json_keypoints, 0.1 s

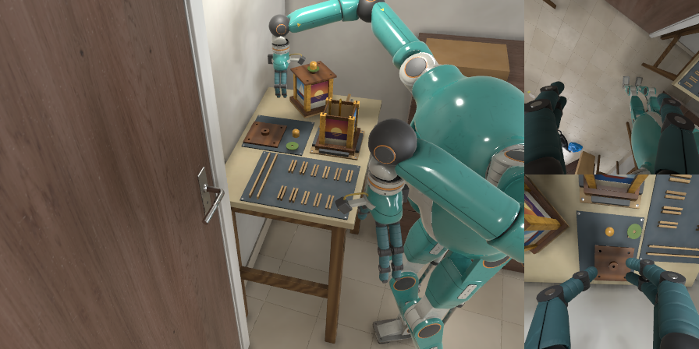R 387 -567 196, 0 7 -100, 34 94 7, 40, tips 0 -29 145, 12 28 147, -12 28 147. L 399 351 417, 0 -1 -100, 0 -100 1, 126, tips 0 75 145, 12 -74 147, -12 -74 147. Base. Camera 671 896 1111, -10 -74 -66, -98 17 -5
{"right": {"points": [387.2, -575.6, 315.4, 377.0, -594.9, 193.7, 397.0, -538.9, 197.7], "thumb": [0.0, -28.9, 145.4], "index": [11.5, 27.7, 146.7], "middle": [-11.5, 27.8, 147.0]}, "left": {"points": [398.2, 351.9, 537.0, 398.6, 278.1, 417.5, 398.5, 424.2, 416.5], "thumb": [0.0, 75.1, 145.4], "index": [11.5, -74.0, 146.6], "middle": [-11.5, -74.0, 146.6]}, "base": [0.0, 0.0, 0.000]}

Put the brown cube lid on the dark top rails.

{"right": {"points": [423.6, -576.4, 260.4, 412.0, -599.2, 139.4, 436.0, -544.8, 141.5], "thumb": [0.0, -28.8, 145.2], "index": [11.5, 27.6, 146.7], "middle": [-11.5, 27.7, 146.9]}, "left": {"points": [397.9, 352.1, 537.1, 398.4, 278.2, 417.6, 398.3, 424.3, 416.6]}, "base": [0.0, 0.2, 0.000]}
